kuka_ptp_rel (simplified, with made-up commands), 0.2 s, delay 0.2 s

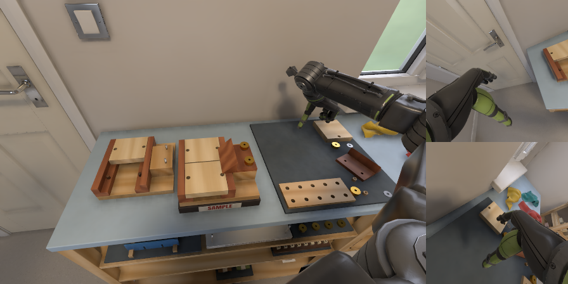R joints 84 75 -86 81 52 -97 101, 432 -619 88, -1 -1 -100, -13 -99 1, 96, tips 15 -12 123, 23 106 124, 6 106 126, -10 40 66, -21 39 60. L joints 109 65 -73 102 83 -92 36, 479 329 318, 0 0 -100, -100 0 0, 96, tips 15 12 123, 21 -106 124, 4 -106 125, -13 -107 122, -28 -104 102. Torso joints 345. Base. Camera 95 -38 519, 65 -33 -69, -45 -89 0

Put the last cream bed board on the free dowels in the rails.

R: PTP_REL {A1 -1.19, A2 -1.45, A3 0.51, A4 -9.32, A5 -0.04, A6 2.34, A7 -2.18}
